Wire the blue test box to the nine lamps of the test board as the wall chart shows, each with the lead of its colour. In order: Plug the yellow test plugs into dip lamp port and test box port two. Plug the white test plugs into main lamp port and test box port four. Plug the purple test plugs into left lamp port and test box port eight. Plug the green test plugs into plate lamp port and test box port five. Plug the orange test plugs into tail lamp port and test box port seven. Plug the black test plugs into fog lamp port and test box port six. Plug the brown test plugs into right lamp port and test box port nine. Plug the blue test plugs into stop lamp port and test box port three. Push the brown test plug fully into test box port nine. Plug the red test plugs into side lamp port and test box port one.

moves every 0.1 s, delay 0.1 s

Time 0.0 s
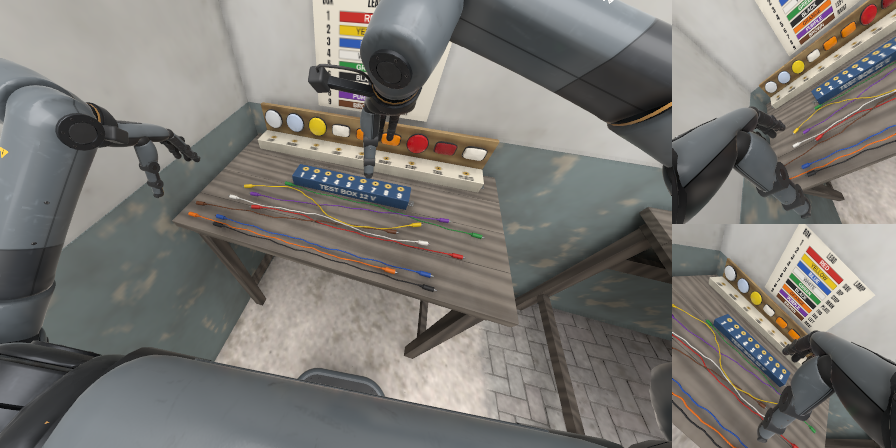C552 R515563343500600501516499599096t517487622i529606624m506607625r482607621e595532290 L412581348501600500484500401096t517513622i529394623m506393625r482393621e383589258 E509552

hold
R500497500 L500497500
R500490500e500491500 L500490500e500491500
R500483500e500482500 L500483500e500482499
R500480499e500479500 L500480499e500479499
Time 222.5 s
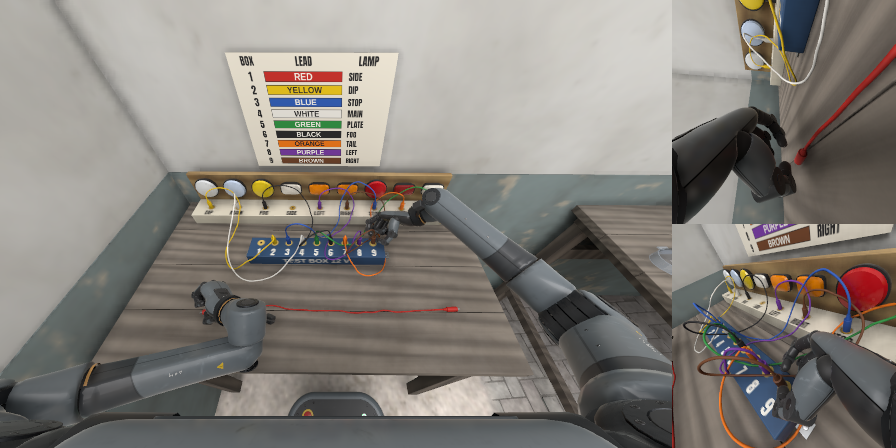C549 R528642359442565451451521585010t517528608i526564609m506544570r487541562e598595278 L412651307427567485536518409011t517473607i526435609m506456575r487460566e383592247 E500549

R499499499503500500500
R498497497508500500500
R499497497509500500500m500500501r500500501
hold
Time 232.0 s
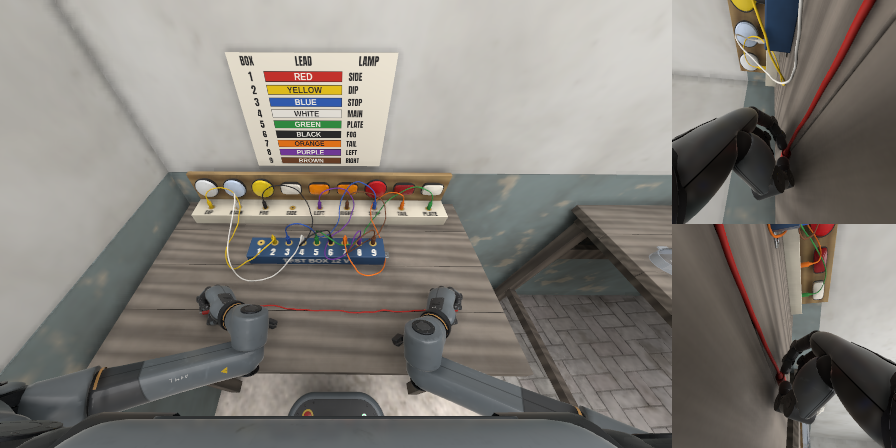C549 R578656309574568504513480597002t517533606i525559607m506544573r487540565e610600233 L412658307427567486535519408003t517468606i525441607m506456574r487460566e384595247 E500549

R500502500t500496502
Rt500495503i501506503 Li500496502
Rt500497501i500505502 Lt500502501i500496502
Rt500498501 Li500496502
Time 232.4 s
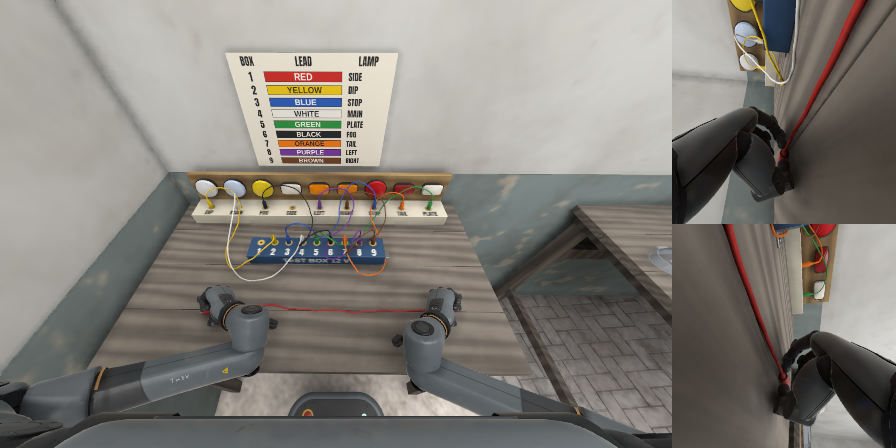C549 R578656309574568504513479597006t517530608i525562609m506544574r487540567e609601233 L412658307427567487534519408005t517469607i525439608m506456575r487460566e384595248 E500549

Rt500503500i500499501 Lt500498501i500500502
Rt500505500i499495500 Lt501495500i500503501
Li500504501
R500502500499500499500t500503500i499494500 Lt500496500i499504501
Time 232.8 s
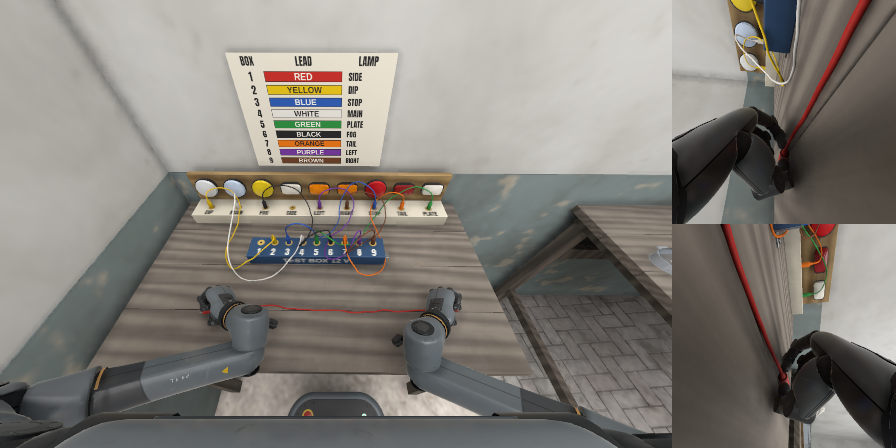C549 R578656309573568504513479597003t517533608i525562609m506544574r487540567e609601233 L412658307427567487534519408003t517467608i525440608m506456575r487460566e384595247 E500549

Rt500499500i499494500 Lt500499499i500502499
Rt501500498i500497498r500500499 Lt501493496i499506496m500500498r500500498
Rt502507496i500492495m500500498r500500497 Lt502488493i499511493m500500497r500500497
Rt502513493i499488492m500500497 Lt502487493i499513493
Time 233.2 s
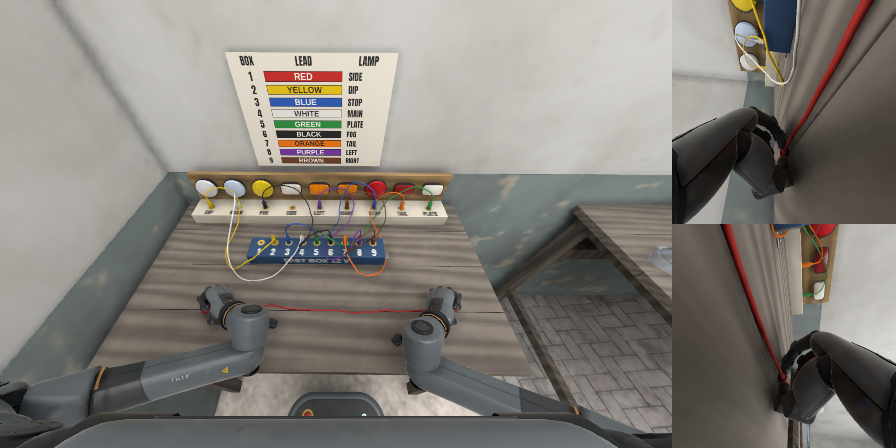C549 R578656309574567504513479597002t517533607i525559609m506544574r487540566e609601233 L412658307427567487535520408000t517465607i525440608m506456574r487460565e384595247 E500549

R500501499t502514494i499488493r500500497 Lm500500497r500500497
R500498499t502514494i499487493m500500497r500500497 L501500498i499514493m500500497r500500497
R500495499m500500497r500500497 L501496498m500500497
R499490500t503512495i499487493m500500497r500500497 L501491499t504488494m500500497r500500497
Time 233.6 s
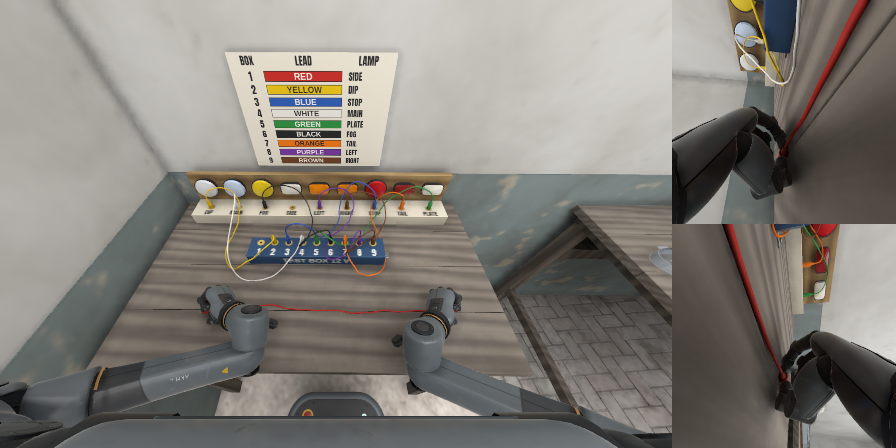C549 R578656308574567504513480597000t516535607i525559609m506544571r487540562e609601233 L412657307427567487535519408000t515464606i525441608m506456570r487460562e384595247 E500549

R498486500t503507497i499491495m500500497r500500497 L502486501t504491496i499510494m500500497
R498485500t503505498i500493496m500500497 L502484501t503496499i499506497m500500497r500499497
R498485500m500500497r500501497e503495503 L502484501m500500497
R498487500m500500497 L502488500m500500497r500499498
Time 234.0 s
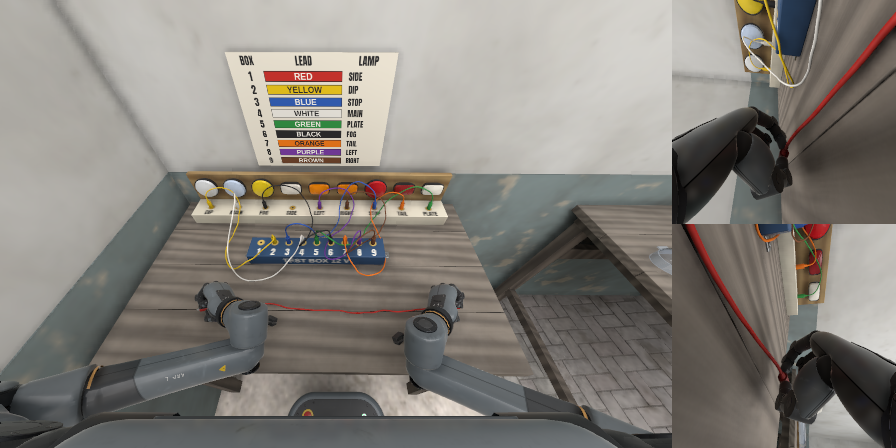C549 R578650308574567504513480597000t517534607i525558609m506544567r487540559e610600233 L413651307427567486535519408000t516465607i525441609m506456566r487459559e383594247 E500549

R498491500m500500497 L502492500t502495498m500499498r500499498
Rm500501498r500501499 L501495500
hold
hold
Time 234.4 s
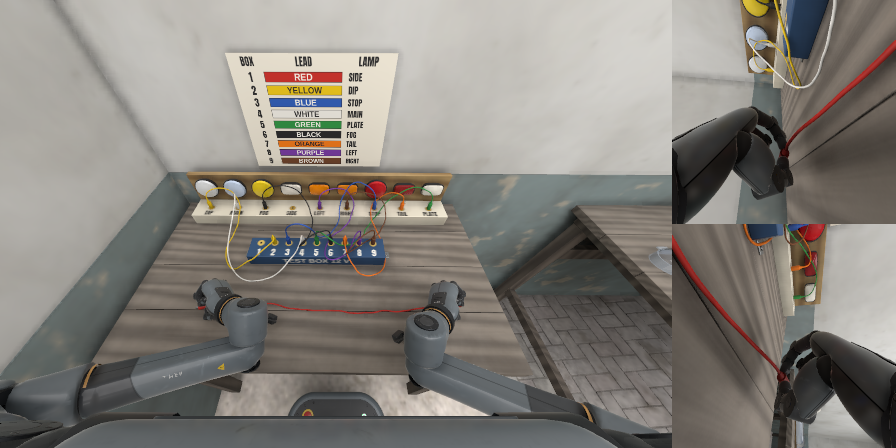C549 R577647308574567504513480597001t517534607i525558609m506544564r487542557e611599233 L414649307427567486535519408001t517465607i525441609m506455564r486458556e383593247 E500549

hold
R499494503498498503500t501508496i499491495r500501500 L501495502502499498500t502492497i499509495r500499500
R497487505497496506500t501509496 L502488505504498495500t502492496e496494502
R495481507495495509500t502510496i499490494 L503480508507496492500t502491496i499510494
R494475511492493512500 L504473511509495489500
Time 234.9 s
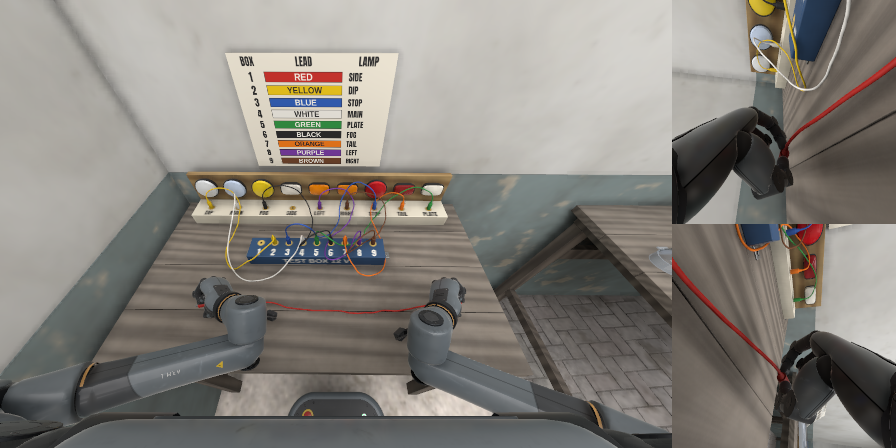C549 R576644309571570504511483598001t516534607i525558609m506545564r486543557e613597233 L414646308430570487537520409000t517465607i525441609m506455564r486457556e382591248 E500549

R493469515490490515500 L505468514510493486500
R490466517490489517500t503511495i499488493e507489495 L505465517512492485500
R489470516491490516500t503513494i499486492e479529478 L504470515511493487500
R493476513493492513500t504515492i499484490e449561472 L503476513509495489500
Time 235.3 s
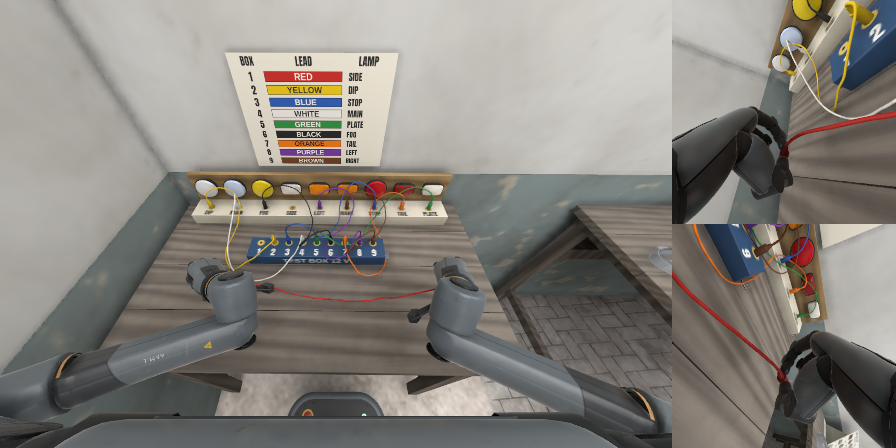C549 R572632315554584502499498600001t516535607i525558609m506545564r486543557e617590233 L417633315447584493550525417000t516465607i525441609m506455564r486457556e380589247 E500549

R497479512494494511500t504518491i499483489e438562485 L502479512508495490500
R497478515493493512500t505520489i499481486e452542512 L502477516509494489500
R495475521490490515500t505522488i498479485e475521536 L503473522512493485500
R494473525489488518500 L504472526513492483500
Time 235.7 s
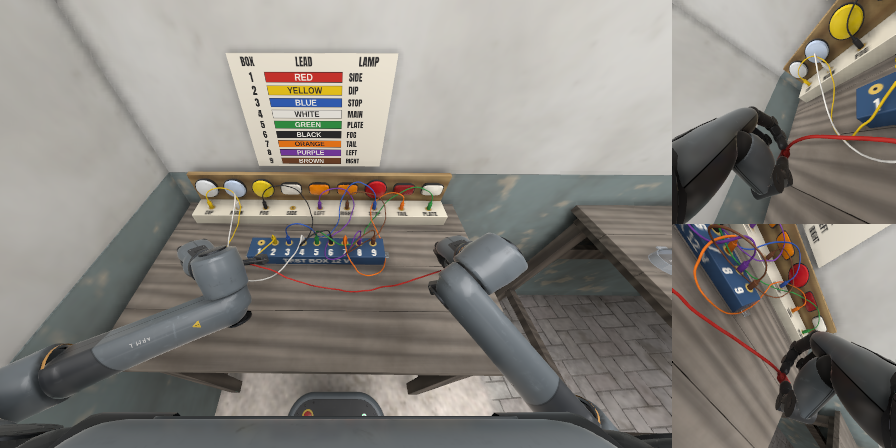C549 R570622322535593497487508599000t515535607i525558610m506545564r486543557e596613229 L419623322463593501562526426000t516465607i525441609m506455564r486457556e381589247 E500549

R494473527489488519500e493500553 L504473528513492483500e506508507
R494475528488488519500i498479484e504489552 L502474530514492484500t504488495i499513493e508509510
R495477530488488519500e512479548 L501477532514491484500t504486494i499514491e510511512
R496480532489488519500e515474543 L500480536514491483500t504484492i499516489e512513514
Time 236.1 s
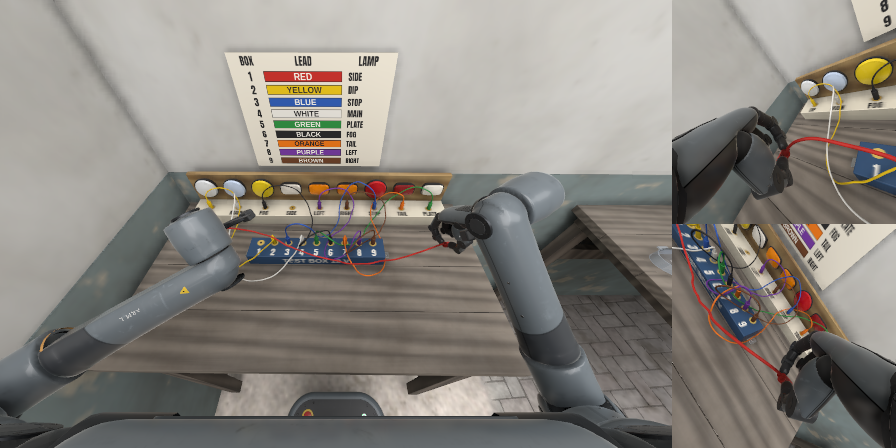C549 R566611332510598484466518592000t514535607i525558610m506545564r486543557e593613251 L420611334487598517577521440000t516465607i525441609m506455564r486457556e383592249 E500549

R498484535489489519500e514471540 L500484539513492483500t505482490i499518487e514513515
R499487537488489519500e511468539 L499487542514492483500t505480489i498520486e515512517
R499490538488489520500e508466539 L498489544514491483500t505479488i498520485e515511518
R499492539489489520500e502464540 L498490545514491483500e517510519
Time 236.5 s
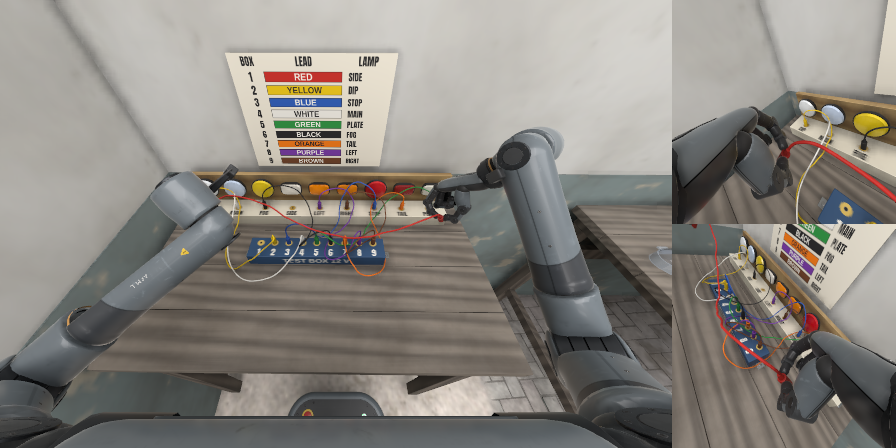C549 R563603347487593466443521580000t514536607i525558610m506545564r486543557e598600270 L421603352509593536588510454000t516465608i525441609m506455564r486457556e389598256 E500549

R499492540489490519500e495460542 L499491546514492483500t506479488e518508519
R494495537490493517500t508521488e486465541 L504495542513492485500e518507520
R485502532492496514500 L512501537511493487500
R470513523496501508500 L526511527507494492500
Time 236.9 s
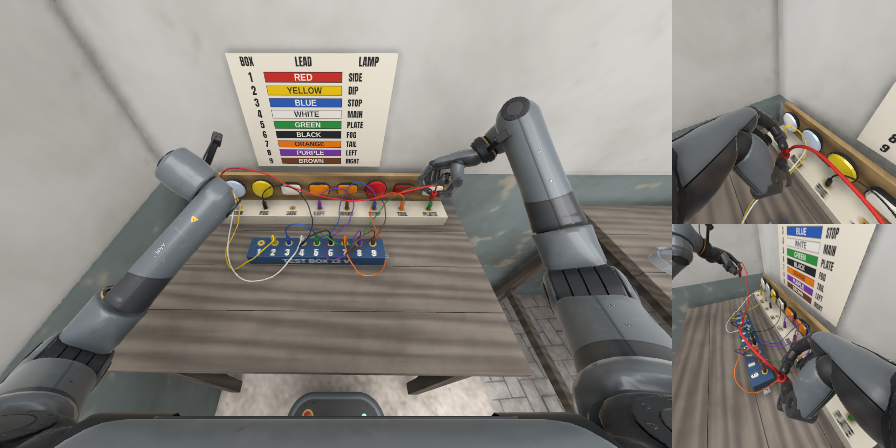C549 R561599363469579448426514566000t514535607i525558610m506545564r486543557e596584288 L422600372525580555594494466000t515465607i525442609m506455564r486457556e397601265 E500549

R455523513499508503500 L541522517503496497500
R448529506499512500500 L550527511501497500500e527509517
R446530505499513499500 L552529509501496500500t507483492i499517488m500500499e529507517
R448529505499514500500 L549533511501495500500t506488494i499514491m500499498r500500499e532507516
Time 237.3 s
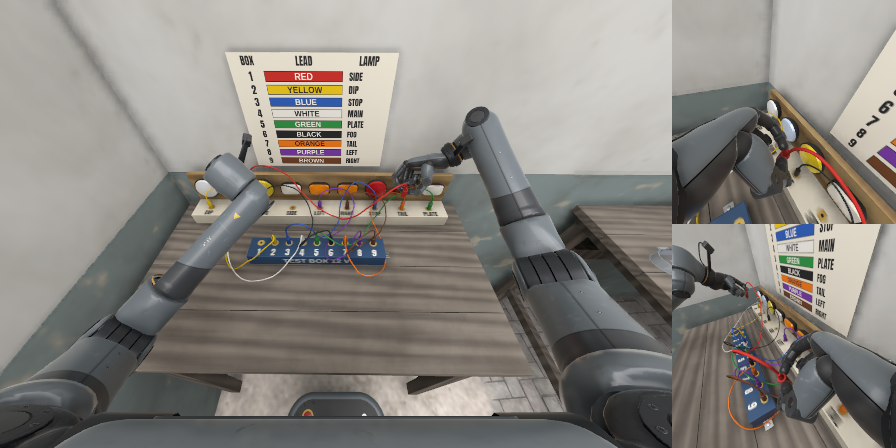C549 R543606370458574447430511571000t514535608i525558610m506545564r486543557e587588293 L439607382527575561595489472000t515465607i525442609m506455564r486457556e408605273 E500549

R452528505498514502500 L543537514501495500500t505491496i499511493e533506515
R466522504496512503500 L531539515501494500500m500500499e529504512
R483512502495510504500 L517539515501493500500t504489495i499512492m500501501e524503509
R494506500495508504500 L506535512501493500500t504487494i499514491r500500501e517502505
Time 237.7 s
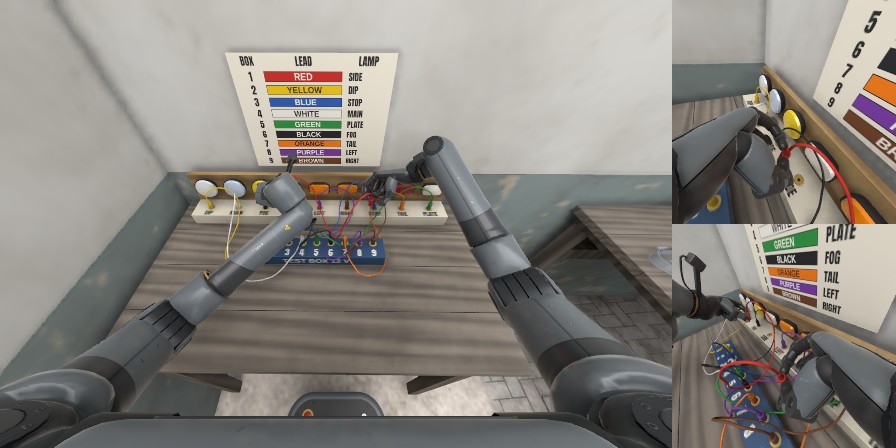C549 R523616373447570453444512582000t514535608i525558610m506545564r486543557e580596289 L457623388521574564597490480001t517465608i525442609m506454562r486457555e422608280 E500549

R500503499496505503500t508517490i499482487m500500499r500500499 L501529508501495499500t504485492i499515489e511502502
R500501499t508513493i499486490m500501498r500501498 L499522505501497499500t504482491i499517488e506501500
R500501499499501501500t507509495i499489492 L499515502t505480489i499519486
Rt506510495m500501500r500500499 L500508500t504485492i499515489
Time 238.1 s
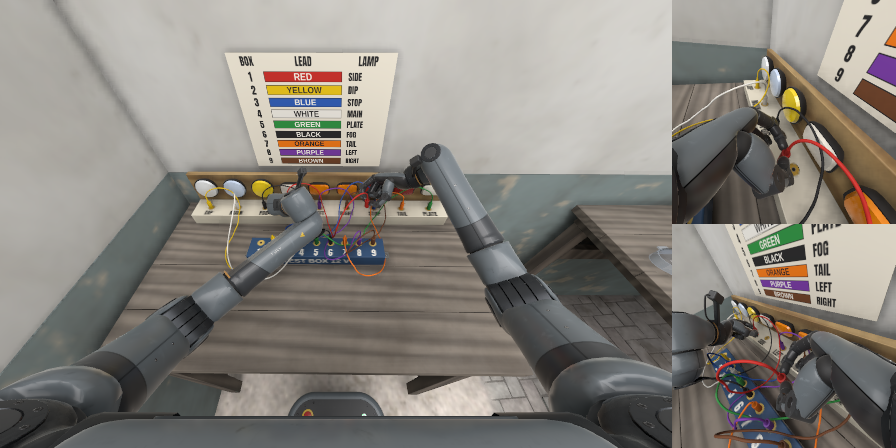C549 R521617373440565453450515585000t516535608i525558610m506545563r486543556e580598288 L459636392516573567599489488000t517465608i525442609m506455563r486457556e427609282 E500549

Ri499489493m500499501r500499501 Lt503489495i499512493m500499499r500500499
Lt503490495i499511493
L499500500m500499500
L499500500m500500501
